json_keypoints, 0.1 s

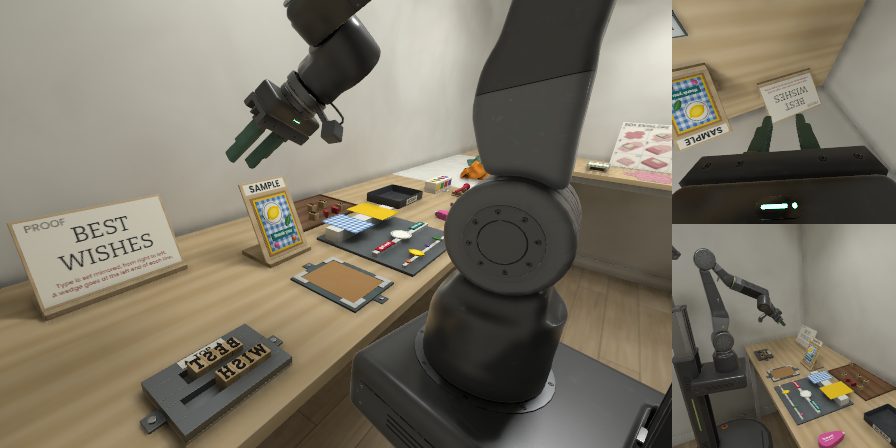R 440 129 274, 52 48 -70, -30 88 38, 33. Base. Camera -80 370 380, 71 -60 -37, -64 -77 4
{"arm": {"points": [377.1, 71.5, 358.2, 448.0, 105.9, 263.9, 432.0, 152.6, 283.9]}, "base": [0.0, 0.0, 0.000]}

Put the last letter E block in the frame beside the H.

{"arm": {"points": [423.8, 46.8, 372.8, 507.3, 71.2, 286.0, 480.8, 117.2, 289.8]}}
